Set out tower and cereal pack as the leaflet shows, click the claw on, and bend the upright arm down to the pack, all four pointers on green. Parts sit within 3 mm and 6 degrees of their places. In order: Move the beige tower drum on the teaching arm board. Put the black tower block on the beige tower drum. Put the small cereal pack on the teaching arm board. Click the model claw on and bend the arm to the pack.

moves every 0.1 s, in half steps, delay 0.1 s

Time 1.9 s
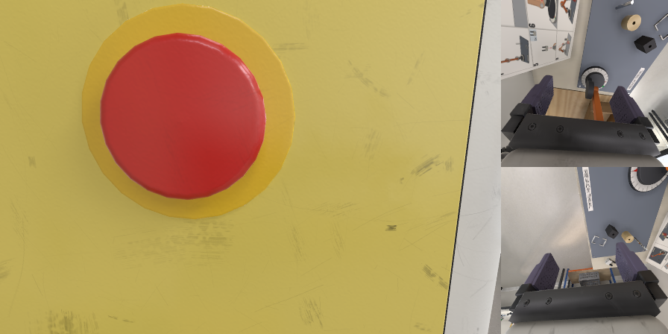C512 R517551413500600500400500498094e589512375 L432561425500600500600500501094e390544362

hold
R500496500 L500496500
R500486500e500486500 L500486500e500486500
R500474500e500472500 L500474500e500472500
R501462502e500462500 L500462503e500460500
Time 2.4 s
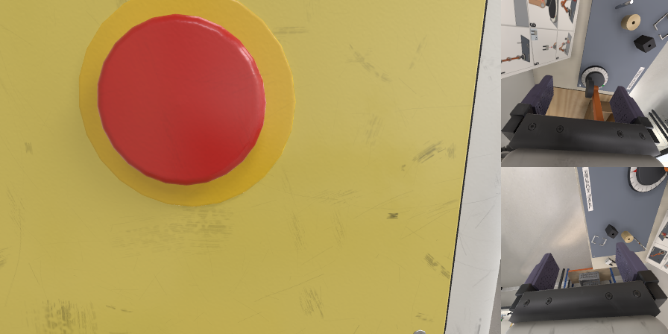C512 R517548413500600500400500498094e589509375 L432558425500600500600500501094e390541362

R500454500e500456500 L500454500e501458502
R500446500e500452503 L500446500e500454503
R500450500e498456501 L500452500e500456503
R500456500e500458500 L500458500e500458500
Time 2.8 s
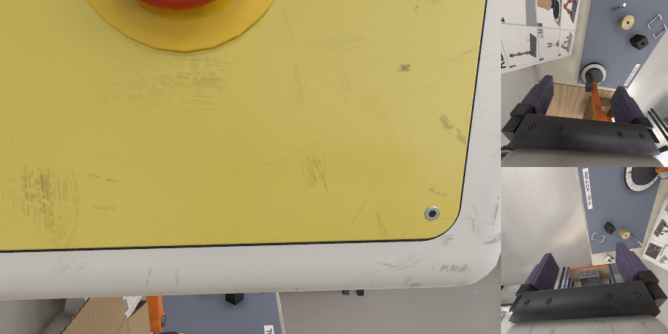C512 R517537413500600500400500498094e589500375 L432548425500600500600500501094e390532362

R500460500e500458500 L499460498e500458500
R500458500e500458500 L500458500e500458500
R500458500e500458500 L500456500e500458500
R500458500e500458500 L500458500e500458500
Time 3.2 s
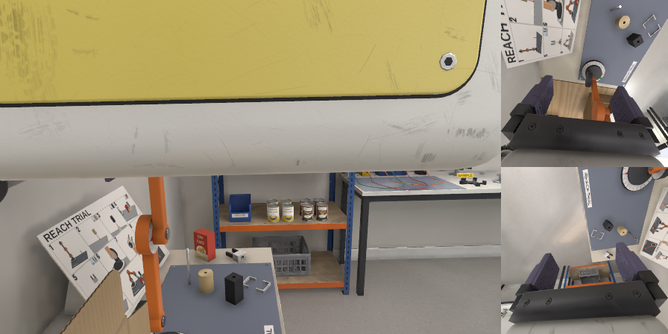C512 R517529413500600500400500498094e589491375 L432539425500600500600500501094e390523362

R500460500e500458500 L500460500e500458500
R500460500e500460500 L500460500e500460500
R500462500e500462500 L500462500e500460500
R500460500e500460500 L500460500e500460500
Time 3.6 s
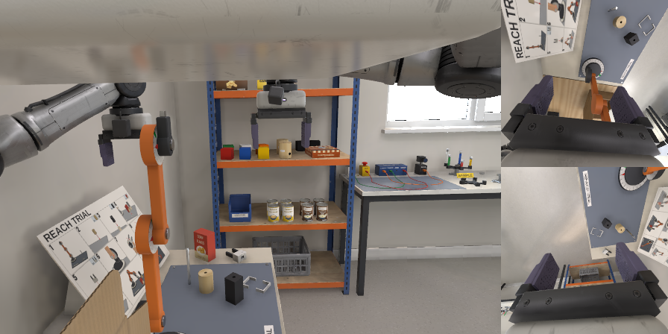C512 R517520413500600500400500498094e589482375 L432530425500600500600500501094e390514362

R500460500e500460500 L500460500e500460500
R500462500e500460500 L500462500e502462499
R500470500e499464498 L500470500e500462497
R500480500e499474498 L500480500e499470496
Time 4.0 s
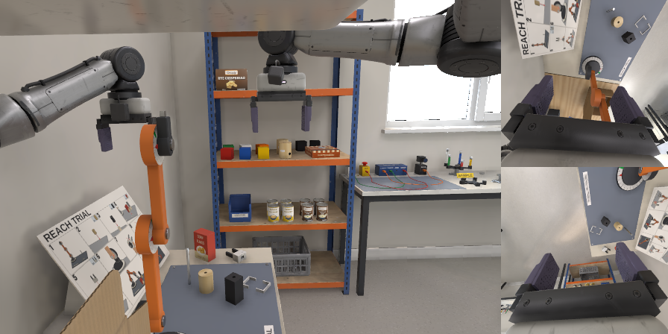C512 R517512413500600500400500498094e589474375 L432522425500600500600500501094e390506362

hold
hold
hold
hold
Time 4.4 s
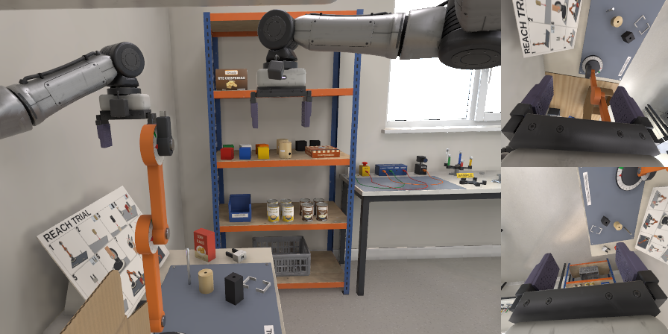C512 R517511413500600500400500498094e589473375 L432522425500600500600500501094e390504362

hold
hold
B503500498
B507500496
B512500493
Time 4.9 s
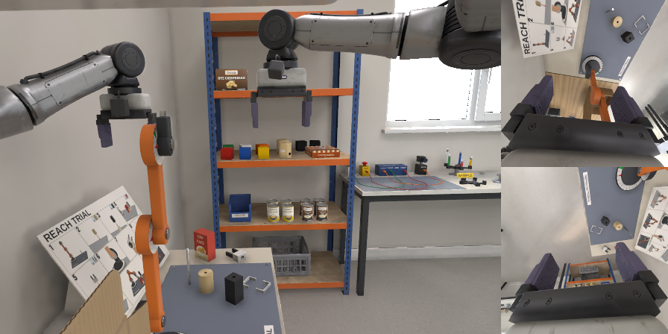C512 R517511414500600500400500499094e589473376 L433521426500600500600500501094e390504363

B517500491
B521500488
B525500486
B530501484
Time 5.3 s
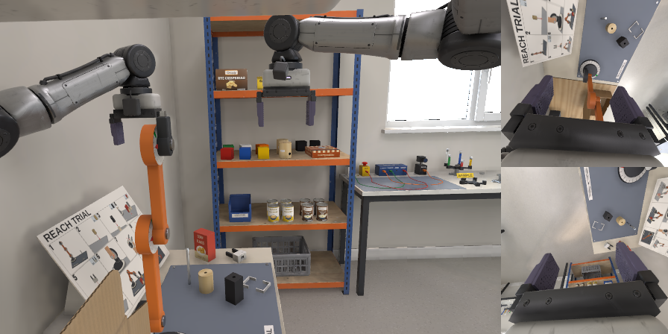C512 R522511421500600500400500502094e592473380 L438521436500600500600500498094e393504375

B535502481
B539502479
B543502477
B546503475
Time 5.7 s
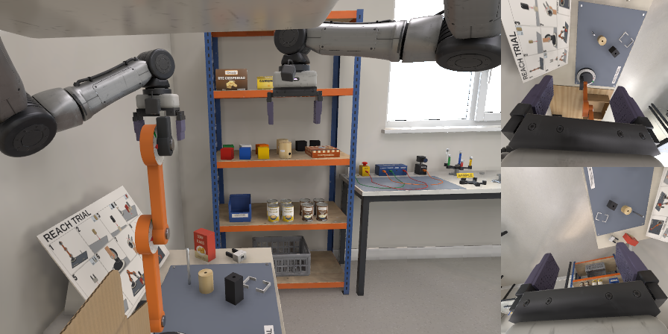C512 R529511434500600500400500508094e597473390 L446521455500600500600500492094e397504396

B550505473
B554507471
B558508469
B561509467
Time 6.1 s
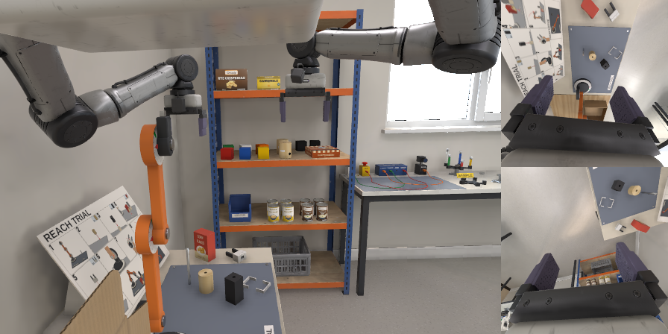C512 R538511453500600500401500517094e602473403 L457521480500600500599500483094e404504426

B563511466
B565514465
B567516465
B569518464
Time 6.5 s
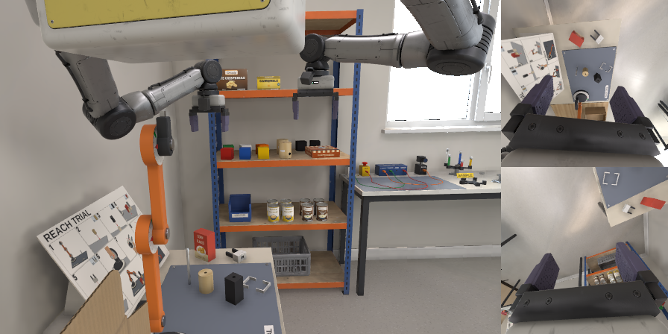C512 R549511475500600500404500527094e608473418 L472521510500600500596500473094e413504462

B571521462
B571523461
B571525461
B571528461
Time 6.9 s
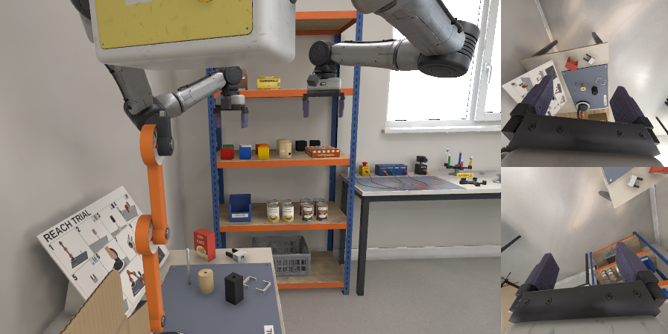C512 R561511498500600500407500538094e612473435 L488521542500600500593500462094e424504501

B571530461
B570531461
B568533462
B566535462
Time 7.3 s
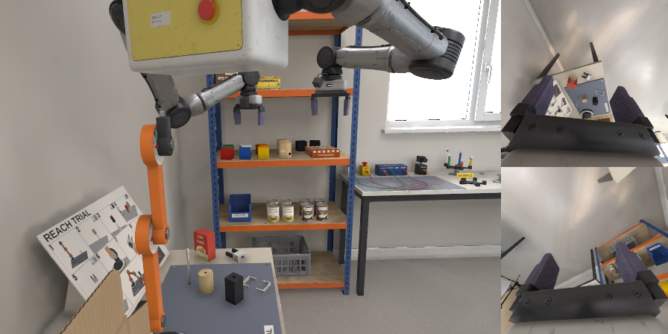C512 R571511521500600500412500548094e615473452 L504521573500600500588500452094e436504539

B564536462
B561537463
B558538464
B555538465
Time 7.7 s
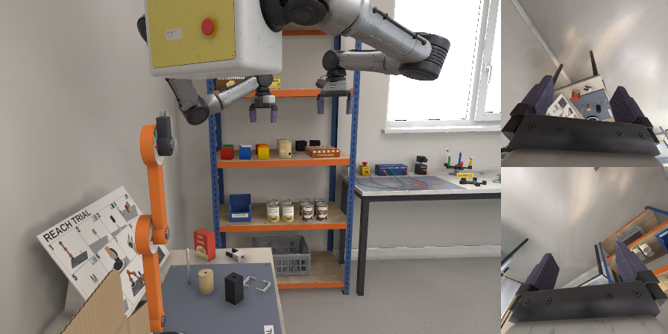C512 R580511541500600500418500557094e616473468 L519521600500600500582500442094e447504574

B553538466
B549537468
B545536470
B542535471
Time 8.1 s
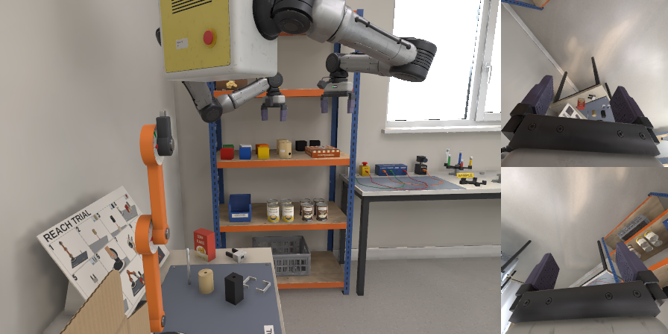C512 R587511557500600500424500565094e616473481 L532521622500600500576500435094e458504603

B539534473
B535532475
B531530476
B527528478
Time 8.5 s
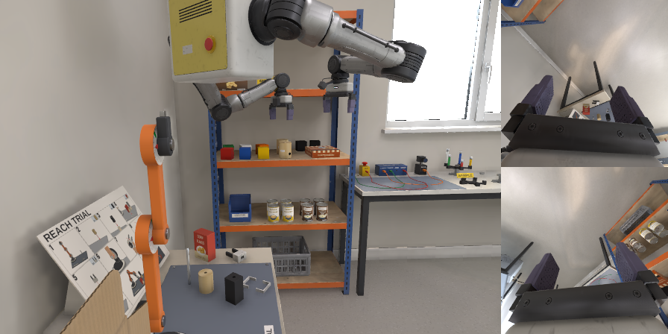C512 R591511569500600500429500571094e614473491 L541521639500600500571500429094e466504625

B524525481
B521522484
B518519486
B514516488
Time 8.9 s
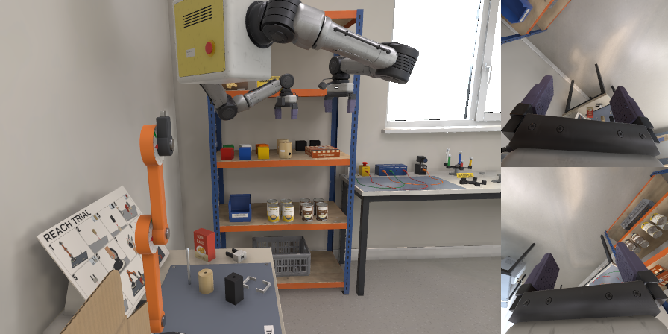C512 R594511577500600500433500574094e613473497 L548521648500600500567500426094e472504639

B511512490
B508509493
B505506496
hold
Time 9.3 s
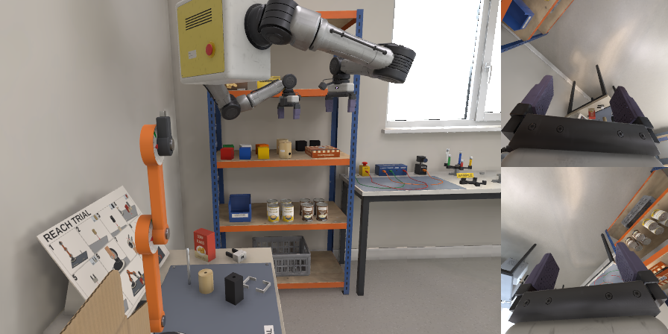C512 R595511580500600500435500576094e612473500 L550521652500600500565500424094e475504644

hold
hold
hold
hold
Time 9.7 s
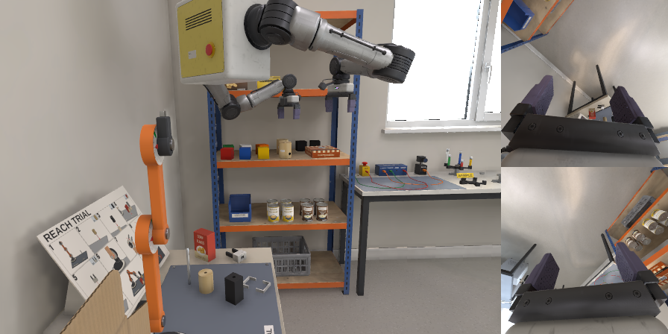C512 R595511580500600500435500576094e613473500 L550521652500600500565500424094e475504644

hold
R480516480497498503500
R457534458494496502500
R436550436491496505500
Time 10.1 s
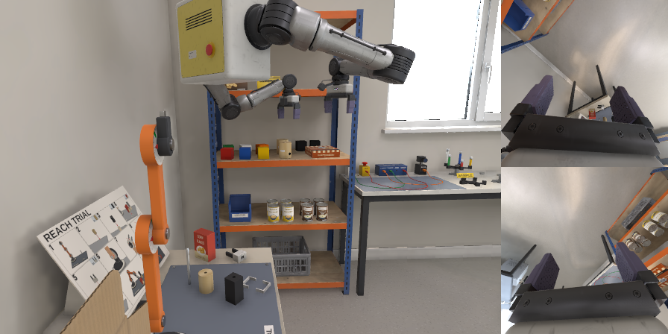C512 R591514575499600498434501575094e612475498 L551521652500600500565500424094e475504644

R425558427490496506500
R422564419488494507500
R418564418488494507500
R419562419488494507500
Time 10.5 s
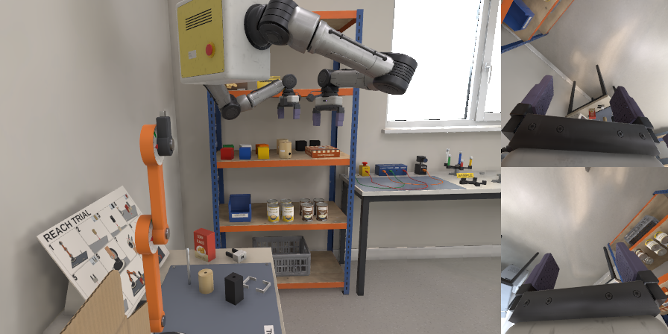C512 R575527559495599490431504572094e609483488 L550521652500600500565500424094e475504644

R419562419488494507474e482532463
R419564419489494509500
R419564419489494509500
R418562418489494509500
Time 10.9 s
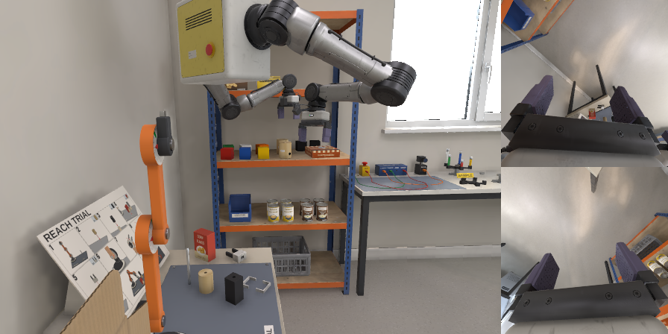C512 R557541542490598482427505569092e604490480 L551521652500600500565500424094e475504644

R419562419488494507500
R419562419488494507500
R417562420489494509500
R419562419489494509500e466534471
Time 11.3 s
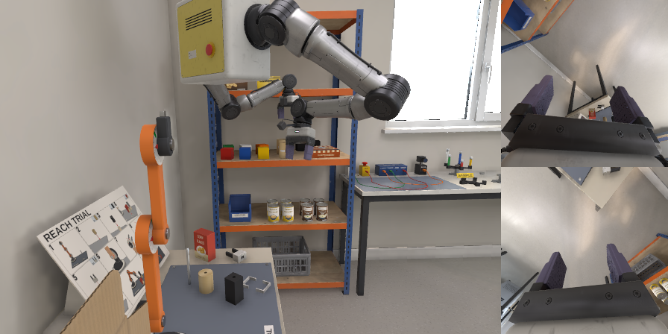C512 R540554525485595473424506565068e596499473 L550521653500600500565500424094e475504644

R421562418489494509500
R420562421491494508500
R419562419491494508500
R419562419489494509500
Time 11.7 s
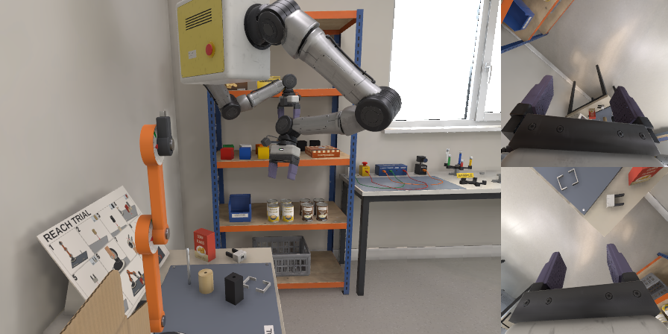C512 R523568507481592465421506561068e588507467 L550521652500600500565500424094e475504644

R419560419489494509500e456532479
R419560419489494509500e455532483
R419560419491494511500e450532482
R419562419491494511500e448532481
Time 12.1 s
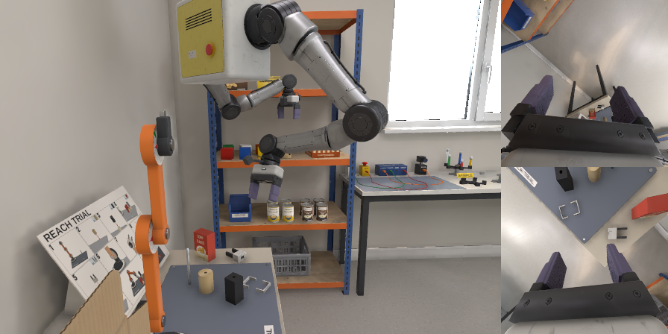C512 R505581490476587457418505557068e577514462 L550521653500600500565500424094e475504644

R420560421491496511500e446532485
R420560421491496508500e443530488
R419560419491494508500
R419560419491494511500
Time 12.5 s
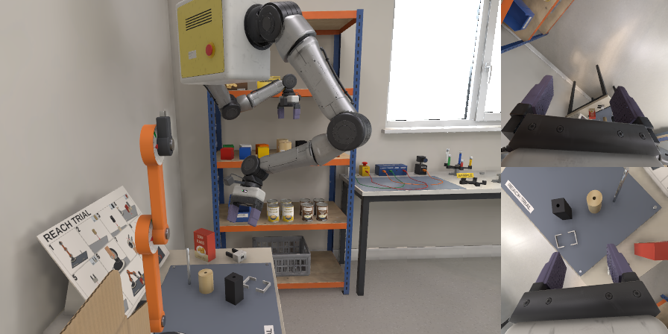C512 R488594472473582450415504553068e565521460 L551521652500600500565500424094e475504644

R420560421491496511500
R423560424491496511500e432528500
R425556427492496509500e433526504
R441544442494498508500
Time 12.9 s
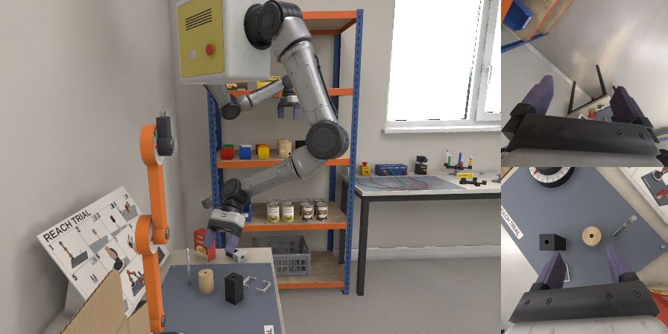C512 R471607456469576444413501550068e550527459 L550521652500600500565500424094e475504644

R460530458494498505500
R480516480
hold
R500500500
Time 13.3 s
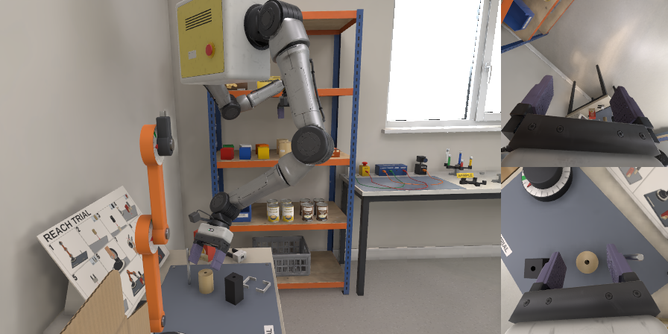C512 R465612450467574441413500549068e544529459 L550521652500600500565500424094e475504645

hold
hold
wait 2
R502522499501500502500
R502546499
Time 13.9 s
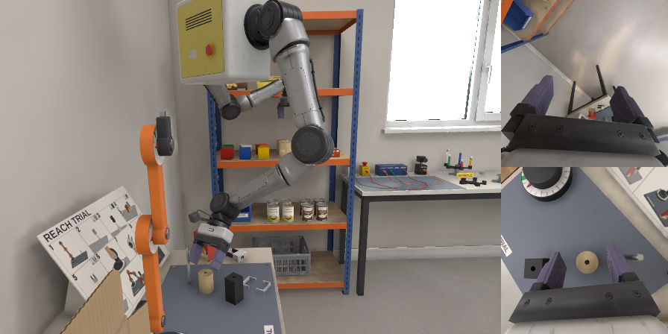C512 R466613450467574442413500549068e543529459 L551521652500600500565500424094e475504644

R501554502
R500552503500498500480
R501540502
R498526501
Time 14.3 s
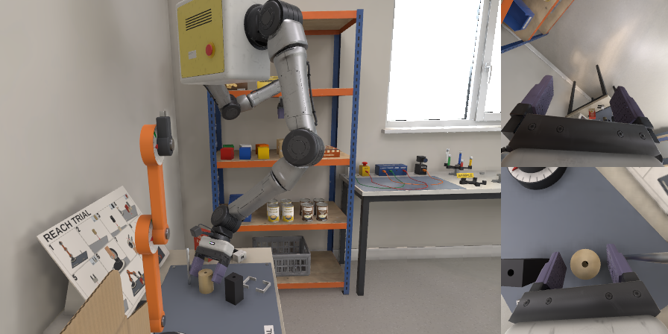C512 R466624450467574441412500548066e536531464 L550521653500600500565500424094e475504644

R502512499
R500504500
hold
R500500500500502500483
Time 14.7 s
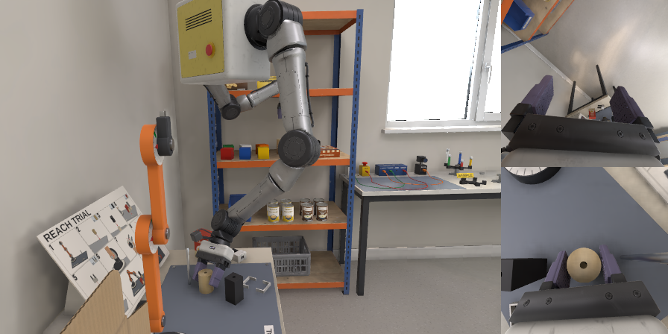C512 R466626450467574441412500548048e535532464 L551521652500600500565500424094e475504644

hold
R500500500500500500500
hold
hold
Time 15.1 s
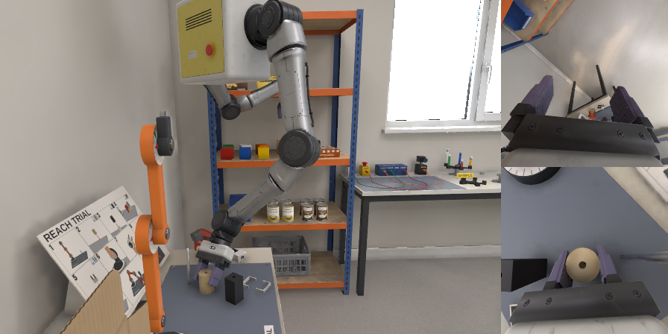C512 R466626450467574442413500549040e535532464 L550521652500600500565500424094e475504644

hold
R500474500e522494495
R500444500e540488482
R503426500e545482473
R500422500500504500500e542480470
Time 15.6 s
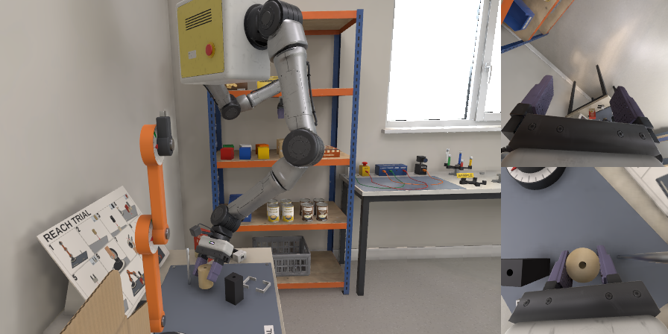C512 R466620450467574442413500549040e539530462 L550521653500600500565500424094e475504644

R495422509502512499500e540478467
R491420518502522499500e536476462
R484416534502538499500
R479418546500554500500
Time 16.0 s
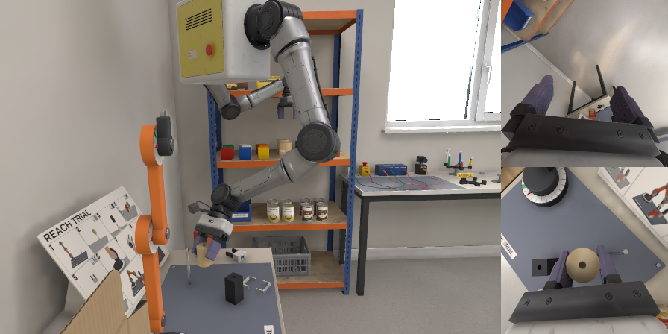C512 R464601453461575447419500559040e550524453 L550521652500600500565500424094e475504644

R479438549498556501500
R481466542498548501500
R486498527498532501500
R493520514500516500500
